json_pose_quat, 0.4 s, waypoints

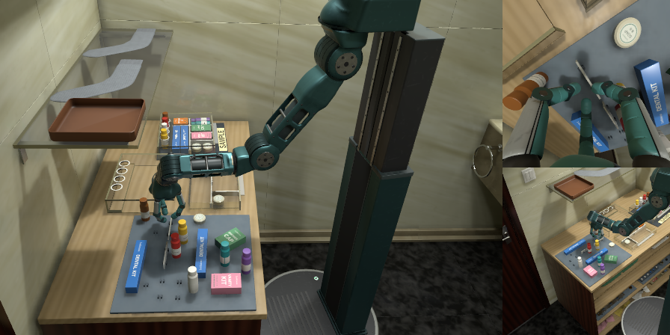R 565 -67 72, 0 0 -100, -32 95 0, 21, tips 0 -19 152, 16 9 152, -17 10 152. Base. Camera 592 1033 1014, -22 -79 -57, -97 24 4
{"arm": {"position": [0.565, -0.067, 0.072], "rotation": [0.001, -0.164, 0.987, -0.001], "gripper": 0.021, "thumb": [0.000, -0.019, 0.152], "index": [0.016, 0.009, 0.152], "middle": [-0.017, 0.010, 0.152]}, "base": [0.000, 0.000, 0.000]}

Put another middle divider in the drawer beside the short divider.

{"arm": {"position": [0.565, -0.064, 0.028], "rotation": [-0.001, -0.164, 0.986, -0.002], "gripper": 0.022, "thumb": [0.000, -0.019, 0.153], "index": [0.017, 0.009, 0.152], "middle": [-0.017, 0.010, 0.153]}}
